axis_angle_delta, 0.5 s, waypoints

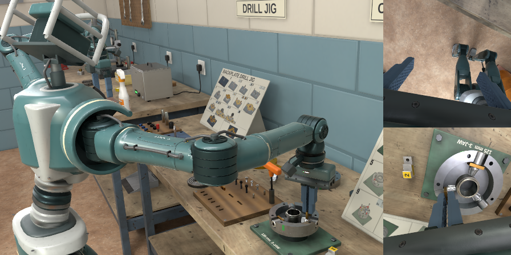R 458 -493 99, -1 1 -100, -33 94 1, 5. L 269 318 312, 0 0 -100, 0 -100 0, 110. Base. Camera -267 -1118 628, 51 80 -31, 83 -55 -7

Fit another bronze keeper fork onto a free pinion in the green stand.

right position: 0.0 0.0 -1.1; rotation: 0.55 0.83 -0.02 0.3; gripper: 0.0
base: 0.0 0.0 0.0
